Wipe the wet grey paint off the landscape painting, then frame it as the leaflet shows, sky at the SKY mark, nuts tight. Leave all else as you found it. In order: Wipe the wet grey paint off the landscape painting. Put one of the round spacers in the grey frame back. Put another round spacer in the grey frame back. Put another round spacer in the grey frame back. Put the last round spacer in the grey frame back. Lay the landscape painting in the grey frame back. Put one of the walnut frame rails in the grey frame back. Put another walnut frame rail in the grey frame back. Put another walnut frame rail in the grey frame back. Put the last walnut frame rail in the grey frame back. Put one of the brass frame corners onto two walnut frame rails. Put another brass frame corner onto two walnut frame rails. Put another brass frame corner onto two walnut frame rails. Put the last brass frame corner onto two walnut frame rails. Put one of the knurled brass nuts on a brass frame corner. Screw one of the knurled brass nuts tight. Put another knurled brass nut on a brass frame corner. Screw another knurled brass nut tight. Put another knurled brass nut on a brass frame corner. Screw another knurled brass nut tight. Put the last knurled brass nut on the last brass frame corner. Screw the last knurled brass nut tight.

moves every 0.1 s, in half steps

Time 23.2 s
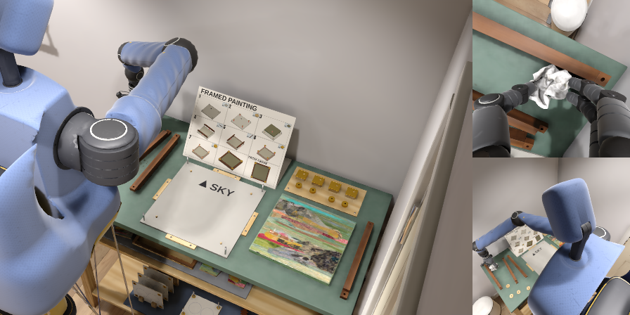C544 R420881691500600500510500599057t500460676i515540678m485539678e471742610

Rt500504500i500495500m500495500
Rt500504500i500495500m500495500
Rt500504500i500495500m500495500
Rt500504500i500495500m500495500
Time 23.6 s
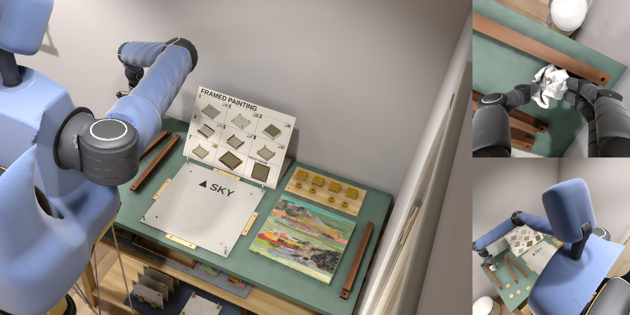C544 R420881691500600500510500599047t500464676i515534678m485534678e471742610

Rt500504500i500495500m500495500
Rt500504500i500495500m500495500
Rt500504500i500495500m500495500
Rt500504500i500495500m500495500
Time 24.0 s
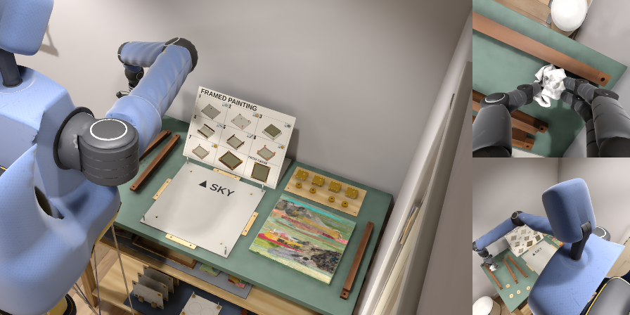C544 R420881691500600500510500599036t500469676i515528678m485528678e471742610

Rt500504500i500495500m500495500
Rt500504500i500495500m500495500
Rt500504500i500495500m500495500
Rt500504500i500495500m500495500
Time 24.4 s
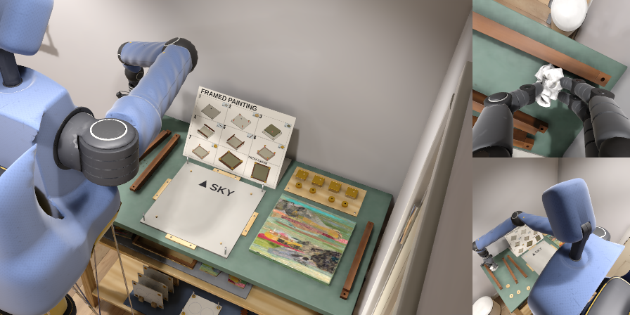C544 R420881691500600500510500599026t500474676i515523678m485522678e471742610

Rt500504500i500495500m500495500
Rt500504500i500495500m500495500
Rt500504500i500495500m500495500
Rt500504500i500495500m500495500
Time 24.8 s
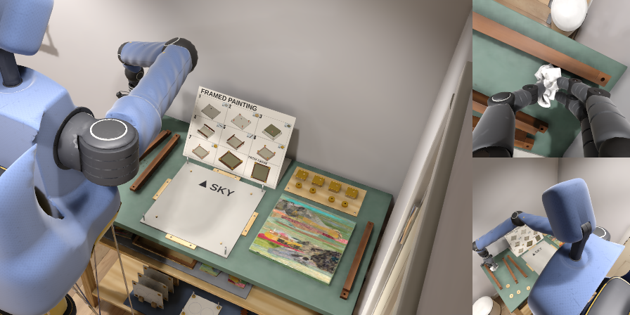C544 R420881691500600500510500599016t500479676i515517678m485517678e471742610

Rt500504500i500495500m500495500
Rt500504500i500495500m500495500
Rt500504500i500495500m500495500
Rt500504500i500495500m500495500
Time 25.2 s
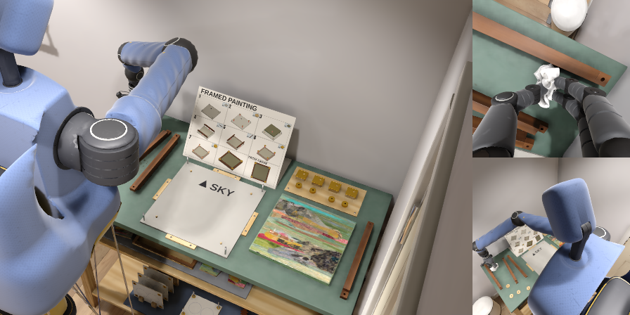C544 R420881691500600500510500599006t500483676i515511678m485511678e471742610

Rt500504500i500495500m500495500
Rt500504501i500494500m500494500
Rt500504501i500494500m500494500
Rt500505500
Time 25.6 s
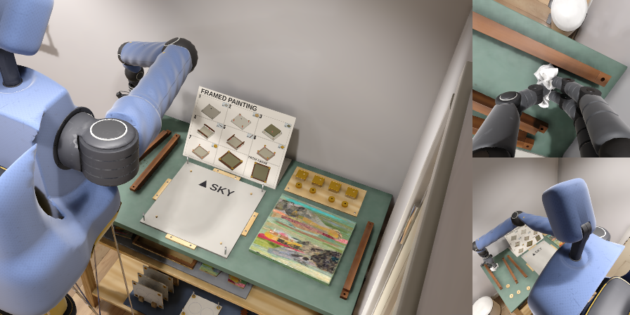C544 R420881691500600500510500599000t500487677i515505679m485505679e471742610

Rt500506499
Rt500507499
Rt500506498i500495498m500495498
Rt500513494i500489495m500489495
Rt500520490i500484492m500483492
Rt500522488i500483491m500482491
Rt500521489
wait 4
R499476497
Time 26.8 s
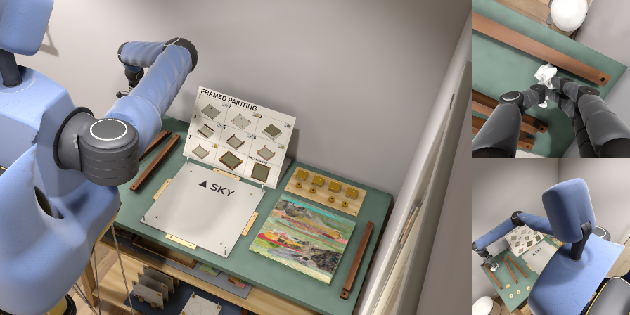C544 R420881691500600500510500599000t500490677i515504679m485505679e471742610

R501454496
R510440489e523458500
R521440478500502500500
R541442462
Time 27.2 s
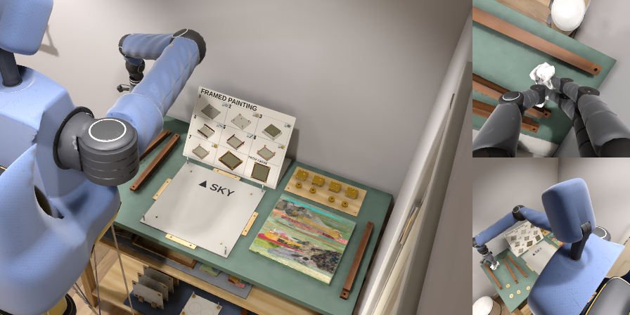C544 R423869688500600501511499599000t500490677i515504679m485505679e478733609

R560448445497504501500
R579454428497506501500e604462463
R589458417497508501500e612460453
R595466413498508499500e614470443
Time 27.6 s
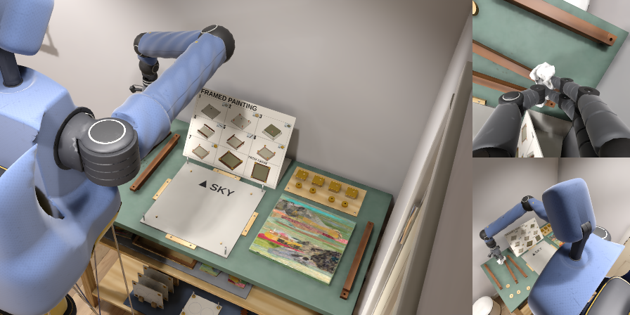C544 R437861675500600501514499599000t500490677i515504679m485505679e500724602

R595472411498506499500
R595484411498506499500e605484438
R597490411497506501500
R597496411497508501500
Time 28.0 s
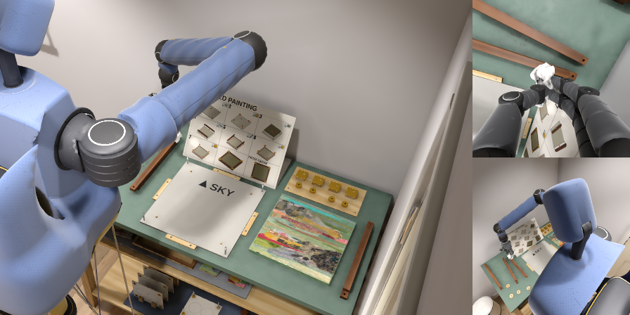C544 R461857655500600501520499598000t500490677i515504679m485505679e524719588

R598498410498508499500
R595498411498508499500e583482423
R596498409498506499500e580478418
R595496413498506499500e578488413
